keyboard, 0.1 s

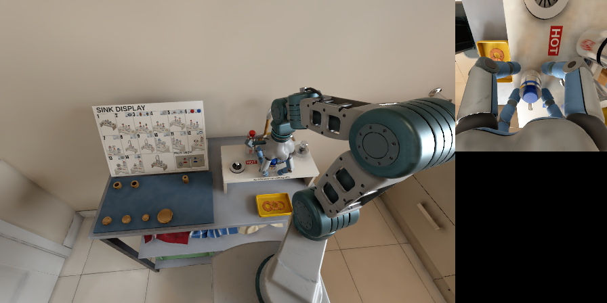R 163 593 427, 0 100 0, 64 0 76, 57, tips 0 -38 157, 37 0 157, 0 38 157, -38 0 157. Base. Head -5 50. Camera 723, 0 77 64, 100 0 0

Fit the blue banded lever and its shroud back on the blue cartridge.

> x1 thumb 0 2 0 index -2 0 0 middle 0 -3 0 ring 2 0 0
